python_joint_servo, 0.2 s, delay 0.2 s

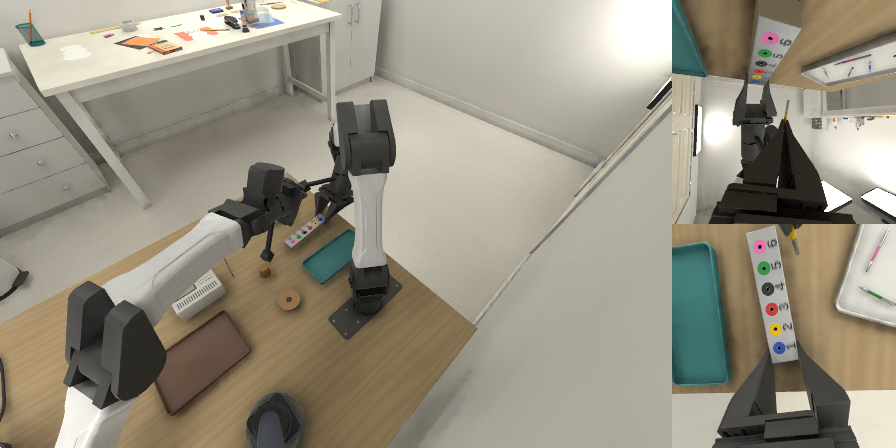R joints -34 26 104 66 73 48, 331 -384 819, -6 39 -92, 99 11 -2, 32. L joints 66 53 51 19 93 -11, 343 -303 899, 38 -75 -53, 92 34 18, 2. Camera -103 -52 1441, 48 -43 -77, -67 -74 0
right.servo_j([-0.590, 0.459, 1.812, 1.152, 1.273, 0.833])
right.gripper.move(0.032)
left.servo_j([1.155, 0.923, 0.883, 0.328, 1.617, -0.187])
left.gripper.move(0.002)

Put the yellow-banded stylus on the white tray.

right.gripper.move(0.022)
left.servo_j([1.126, 0.968, 0.780, 0.456, 1.580, -0.467])
left.gripper.move(0.000)
